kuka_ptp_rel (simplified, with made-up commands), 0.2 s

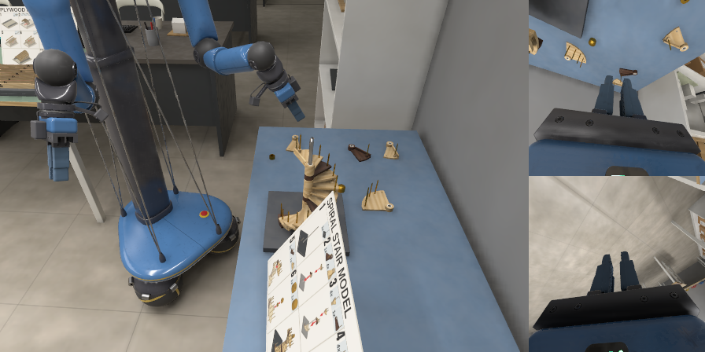R joints 26 -2 133 -16 -105 60, 396 -441 1059, 25 -43 -87, 96 -1 28, 16. L joints -14 16 96 -28 -98 60, 580 195 987, 31 40 -86, -80 60 -1, 16. Torso joints 770. Base. Camera 1129 -614 1544, -50 59 -64, 77 64 -2

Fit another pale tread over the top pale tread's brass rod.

R: PTP_REL {A1 -0.11, A2 -0.06, A3 0.13, A4 -0.08, A5 -0.06, A6 0.05}
L: PTP_REL {A1 3.33, A2 -5.81, A3 1.91, A4 0.65, A5 4.15, A6 0.45}
